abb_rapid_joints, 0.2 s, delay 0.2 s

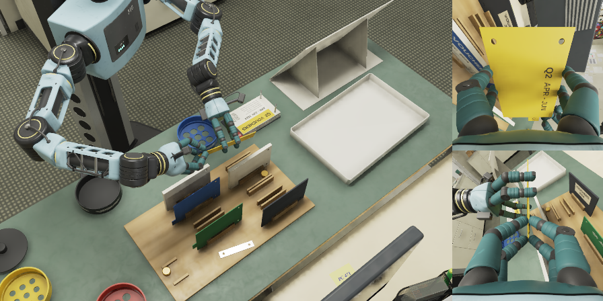R joints 85 77 -75 82 140 -71 56, 543 -333 256, 36 78 -51, 67 -60 -45, 0, tips 19 -6 130, 19 10 131, -19 9 131, -19 -7 131. L joints 78 -10 -73 65 -145 49 29, 600 -247 222, 66 -59 -47, 21 -45 87, 100, tips 19 58 131, 19 -59 131, -19 -58 132, -19 59 132. Torso joints 630. Base. Camera 911 -970 1297, -24 53 -81, 91 41 0
T_ROB_R: MoveAbsJ [84.7,76.9,-74.5,81.6,140.0,-70.9,55.6], vmax, fine, tool0;
T_ROB_R: g_MoveTo 0.0;
T_ROB_R: Set_thumb [18.6,-6.3,130.4];
T_ROB_R: Set_index [18.6,9.6,130.5];
T_ROB_R: Set_middle [-18.6,9.0,131.0];
T_ROB_R: Set_ring [-18.6,-7.0,130.7];
T_ROB_L: MoveAbsJ [78.4,-10.5,-73.0,64.7,-144.6,49.0,28.8], vmax, fine, tool0;
T_ROB_L: g_MoveTo 100.3;
T_ROB_L: Set_thumb [18.6,57.9,131.2];
T_ROB_L: Set_index [18.6,-58.7,131.4];
T_ROB_L: Set_middle [-18.6,-58.3,131.8];
T_ROB_L: Set_ring [-18.6,58.6,131.7];
Set_torso [630.4];
Set_base [0.0,0.0,0.0];

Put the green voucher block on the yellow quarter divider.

T_ROB_R: MoveAbsJ [81.3,85.9,-74.2,85.0,136.5,-75.7,36.7], vmax, fine, tool0;
T_ROB_R: g_MoveTo 24.5;
T_ROB_R: Set_thumb [18.6,-19.9,130.7];
T_ROB_R: Set_index [18.6,21.0,130.7];
T_ROB_R: Set_middle [-18.6,20.9,130.8];
T_ROB_R: Set_ring [-18.6,-20.0,130.6];
T_ROB_L: MoveAbsJ [78.8,-4.0,-70.9,71.7,-134.3,63.8,27.6], vmax, fine, tool0;
T_ROB_L: g_MoveTo 85.2;
T_ROB_L: Set_thumb [18.7,45.6,133.3];
T_ROB_L: Set_index [18.6,-38.8,134.3];
T_ROB_L: Set_middle [-18.6,-40.9,134.8];
T_ROB_L: Set_ring [-18.6,39.4,134.6];
Set_base [0.1,0.0,0.0];
